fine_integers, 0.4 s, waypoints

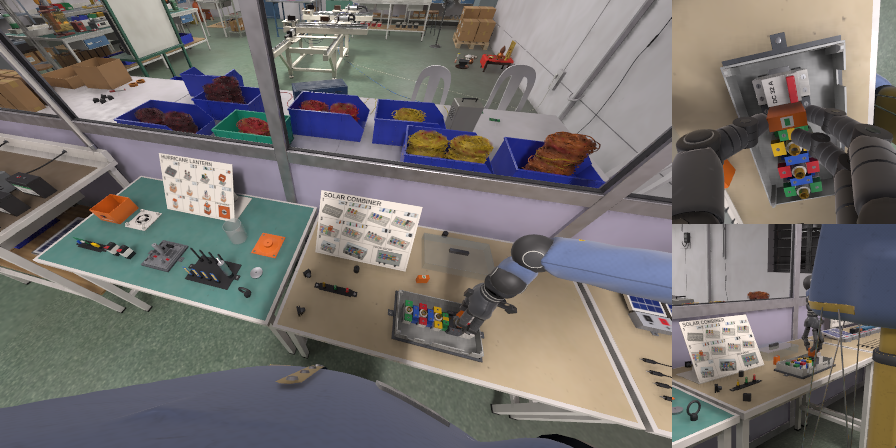R 487 -353 100, -3 2 -100, -96 26 3, 32, tips 0 -28 176, 15 32 178, -15 20 176. Base. Camera 130 10 906, 62 16 -77, 24 -97 -1
48721,-35277,9992,19021,-24854,-498,3161,0,-2814,17601,1517,3230,17846,-1517,1964,17556,0,0,0

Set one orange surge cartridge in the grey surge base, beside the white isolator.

48663,-35214,9155,19024,-24850,-496,1710,0,-1932,17302,1517,1734,17449,-1517,1984,17556,0,-4,-2
